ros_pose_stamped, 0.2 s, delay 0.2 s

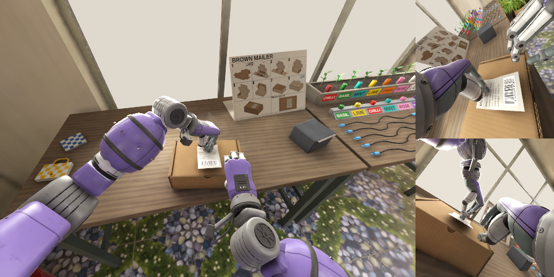R 449 -68 118, 70 0 -71, 71 3 70, 20, tips 15 29 124, 21 64 125, 4 64 125, -13 65 121. L 546 -8 93, 1 -1 -100, -52 86 -2, 0, tips 11 -43 123, 18 -48 124, 3 -48 124, -12 -51 122. Base. Head -1 45. Camera 160 -1 532, 71 -1 -70, -1 -100 0
right_pose: {position: {x: 0.4489, y: -0.0680, z: 0.1181}, orientation: {x: 0.642, y: 0.665, z: 0.265, w: 0.274}}
right_gripper: {position: 0.0199}
right_thumb: {thumb_x: 0.0152, thumb_y: 0.0290, thumb_z: 0.1237}
right_index: {index_x: 0.0215, index_y: 0.0639, index_z: 0.1249}
right_middle: {middle_x: 0.0043, middle_y: 0.0640, middle_z: 0.1249}
right_ring: {ring_x: -0.0128, ring_y: 0.0651, ring_z: 0.1214}
left_pose: {position: {x: 0.5464, y: -0.0077, z: 0.0933}, orientation: {x: -0.268, y: 0.963, z: -0.007, w: 0.005}}
left_gripper: {position: 0.0000}
left_thumb: {thumb_x: 0.0113, thumb_y: -0.0426, thumb_z: 0.1227}
left_index: {index_x: 0.0176, index_y: -0.0481, index_z: 0.1244}
left_middle: {middle_x: 0.0031, middle_y: -0.0480, middle_z: 0.1241}
left_ring: {ring_x: -0.0123, ring_y: -0.0509, ring_z: 0.1218}
base: {forward: 0.0000, left: 0.0000, turn_left: 0.000}
head: {pan: -0.010, tilt: 0.783}

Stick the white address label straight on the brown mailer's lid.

right_pose: {position: {x: 0.4797, y: -0.0752, z: 0.0989}, orientation: {x: 0.662, y: 0.675, z: 0.235, w: 0.228}}
right_gripper: {position: 0.0203}
right_thumb: {thumb_x: 0.0154, thumb_y: 0.0292, thumb_z: 0.1237}
right_index: {index_x: 0.0214, index_y: 0.0633, index_z: 0.1257}
right_ring: {ring_x: -0.0129, ring_y: 0.0653, ring_z: 0.1214}
left_pose: {position: {x: 0.5464, y: -0.0046, z: 0.0842}, orientation: {x: -0.269, y: 0.963, z: 0.000, w: 0.003}}
left_thumb: {thumb_x: 0.0187, thumb_y: -0.0672, thumb_z: 0.1118}
left_index: {index_x: 0.0198, index_y: -0.0344, index_z: 0.1181}
left_middle: {middle_x: 0.0043, middle_y: -0.0422, middle_z: 0.1211}
left_ring: {ring_x: -0.0123, ring_y: -0.0516, ring_z: 0.1218}
base: {forward: 0.0000, left: -0.0001, turn_left: 0.000}
